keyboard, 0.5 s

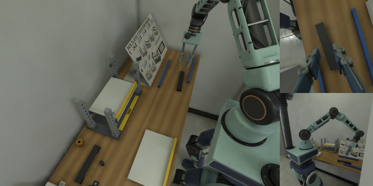R 254 628 717, -15 92 -36, -93 0 38, 31. Base. Camera 1564, -2 79 62, 100 3 0

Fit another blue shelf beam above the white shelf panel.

> d69 f12 w53
